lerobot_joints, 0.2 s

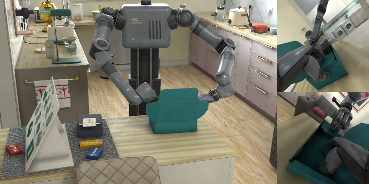R joints 63 23 -96 53 -49 38 100, 520 74 899, 0 -1 -100, -7 100 -1, 44, tips 17 16 124, 26 77 125, 6 77 125, -13 40 67. L joints 13 58 -30 91 127 -55 -89, 481 207 950, 10 -47 -88, -17 86 -48, 45, tips 16 -16 123, 27 -80 125, 6 -76 124, -13 -40 67. Torso joints 826. Base. Camera 2189 -117 1686, -94 3 -34, 3 100 0
{"right_j1.pos": 63.5, "right_j2.pos": 22.6, "right_j3.pos": -95.6, "right_j4.pos": 53.3, "right_j5.pos": -49.3, "right_j6.pos": 37.9, "right_j7.pos": 100.0, "right_grip.pos": 46, "right_thumb_x.pos": 16.9, "right_thumb_y.pos": 16.3, "right_thumb_z.pos": 123.9, "right_index_x.pos": 26.3, "right_index_y.pos": 76.7, "right_index_z.pos": 124.5, "right_middle_x.pos": 5.6, "right_middle_y.pos": 77.4, "right_middle_z.pos": 124.6, "right_ring_x.pos": -13.1, "right_ring_y.pos": 40.2, "right_ring_z.pos": 66.6, "left_j1.pos": 12.8, "left_j2.pos": 58.3, "left_j3.pos": -30.1, "left_j4.pos": 91.4, "left_j5.pos": 127.3, "left_j6.pos": -55.5, "left_j7.pos": -89.4, "left_grip.pos": 47, "left_thumb_x.pos": 16.5, "left_thumb_y.pos": -16.5, "left_thumb_z.pos": 123.4, "left_index_x.pos": 26.6, "left_index_y.pos": -80.3, "left_index_z.pos": 124.8, "left_middle_x.pos": 5.6, "left_middle_y.pos": -76.3, "left_middle_z.pos": 124.0, "left_ring_x.pos": -13.1, "left_ring_y.pos": -40.3, "left_ring_z.pos": 66.5, "t1.pos": 825.8, "forward.pos": 0.0, "left.pos": 0.0, "turn_left.pos": 0.0}

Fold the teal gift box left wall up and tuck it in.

{"right_j1.pos": 62.7, "right_j2.pos": 20.7, "right_j3.pos": -96.5, "right_j4.pos": 50.3, "right_j5.pos": -49.4, "right_j6.pos": 38.4, "right_j7.pos": 99.2, "right_grip.pos": 52, "right_thumb_x.pos": 16.5, "right_thumb_y.pos": 15.5, "right_thumb_z.pos": 124.0, "right_index_x.pos": 27.2, "right_index_y.pos": 83.4, "right_index_z.pos": 125.5, "right_middle_x.pos": 5.6, "right_middle_y.pos": 81.3, "right_middle_z.pos": 125.7, "right_ring_x.pos": -13.2, "right_ring_y.pos": 40.2, "right_ring_z.pos": 66.7, "left_j1.pos": 17.2, "left_j2.pos": 61.2, "left_j3.pos": -36.9, "left_j4.pos": 96.1, "left_j5.pos": 117.9, "left_j6.pos": -49.9, "left_j7.pos": -79.1, "left_grip.pos": 46, "left_thumb_x.pos": 16.6, "left_thumb_y.pos": -16.5, "left_thumb_z.pos": 123.4, "left_index_x.pos": 26.6, "left_index_y.pos": -77.4, "left_index_z.pos": 124.8, "left_middle_x.pos": 5.6, "left_middle_y.pos": -77.2, "left_middle_z.pos": 124.2, "left_ring_x.pos": -13.2, "left_ring_y.pos": -40.3, "left_ring_z.pos": 66.6, "t1.pos": 824.8, "forward.pos": 0.0, "left.pos": 0.0, "turn_left.pos": 0.0}
